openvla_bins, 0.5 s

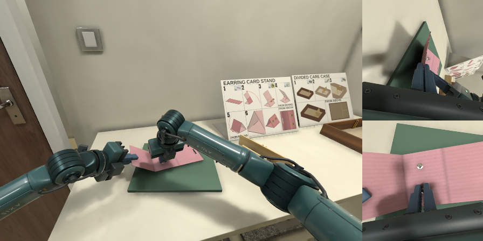R -67 143 574, -19 65 74, 91 -17 39, 7. L -166 131 534, 45 13 88, 55 -82 -16, 1. Base. Camera 420, 0 -90 -44

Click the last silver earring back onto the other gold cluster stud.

128 131 130 128 128 128 0 128 128 128 128 128 128 0 128 128 128
